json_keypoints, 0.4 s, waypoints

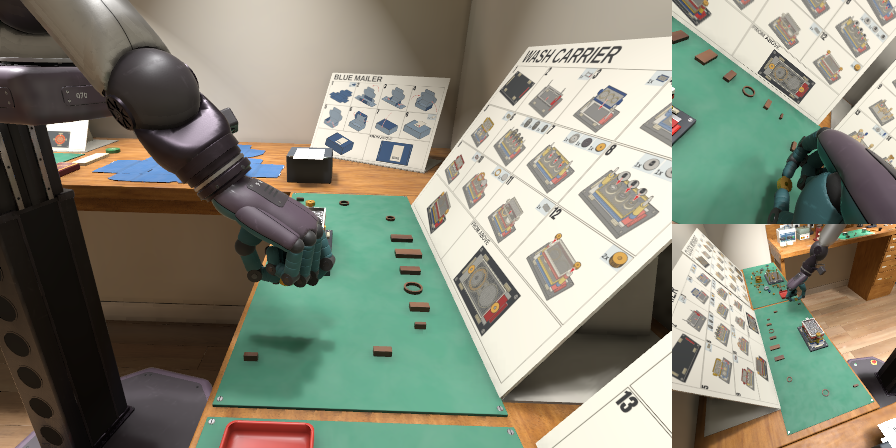R 553 -198 946, 0 0 -100, 99 17 0, 5, tips 18 33 106, 18 61 108, 6 44 68, -10 42 60, -22 40 54. Base. Camera 690 -547 1186, -21 89 -39, 97 24 3
{"arm": {"points": [553.7, -198.2, 1066.3, 541.4, -200.1, 946.3, 565.6, -195.9, 946.3], "thumb": [17.7, 32.6, 106.1], "index": [18.3, 60.5, 107.9], "middle": [6.3, 44.0, 67.9], "ring": [-10.0, 41.6, 60.3], "little": [-21.6, 40.3, 54.5]}, "base": [0.0, 0.0, 0.000]}

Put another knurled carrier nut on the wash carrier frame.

{"arm": {"points": [532.4, -91.6, 1085.9, 522.1, -93.2, 965.9, 542.3, -89.6, 965.9], "thumb": [17.7, 35.1, 105.1], "index": [19.3, 56.0, 105.9], "middle": [6.3, 44.0, 66.3], "ring": [-10.5, 42.0, 59.5], "little": [-21.6, 40.3, 53.4]}, "base": [-0.2, 0.0, 0.000]}
